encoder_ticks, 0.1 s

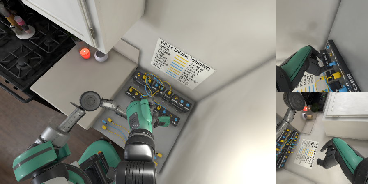R joints 112 -10 -29 68 54 -97 -43, 473 119 597, 74 2 -67, -3 100 0, 16, tips 15 25 124, 15 68 125, 7 44 74, -10 40 66, -21 39 59. L joints 103 26 -120 86 31 -40 30, 671 92 98, 61 43 -67, -58 82 0, 10, tips 15 -29 124, 15 -64 126, 6 -44 74, -10 -40 66, -21 -39 59. Torso joints 289. Base. Camera 351 68 1028, 25 26 -93, 85 -52 8
3318,1935,1716,2821,2664,947,1561,16,15,25,124,15,68,125,7,44,74,-10,40,66,-21,39,59,3221,2348,681,3025,2401,1596,2392,10,15,-29,124,15,-64,126,6,-44,74,-10,-40,66,-21,-39,59,289,0,0,2048

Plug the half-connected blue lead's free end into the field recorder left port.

3318,1935,1716,2823,2664,946,1561,16,15,25,124,15,69,125,7,43,73,-10,40,66,-22,39,59,3246,2350,690,3061,2427,1565,2382,9,15,-30,124,15,-65,125,6,-44,74,-10,-41,65,-21,-40,59,289,0,0,2048
